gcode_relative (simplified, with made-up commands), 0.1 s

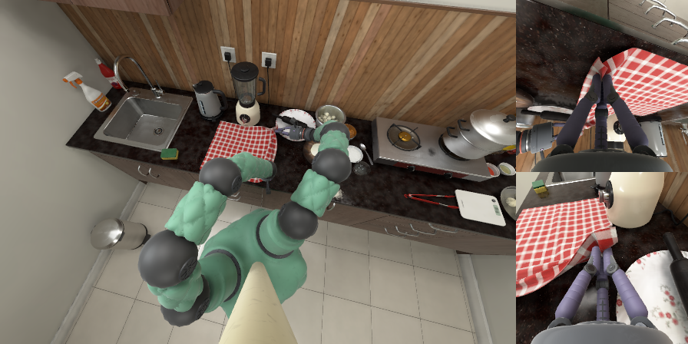R 534 -504 104, 78 54 -31, 62 -64 45, 6. L 331 -283 75, 25 -16 -95, 2 99 -16, 4. Camera 25 -39 976, 35 -22 -91, -54 -84 0

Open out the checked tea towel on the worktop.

T1 G91 G1 X-9.2 Y-7.6 Z-5.0 A0.4 B-0.6 C0.0 S4.7
T2 G91 G1 X-8.8 Y-8.9 Z-9.8 A0.0 B0.0 C0.0 S0.0
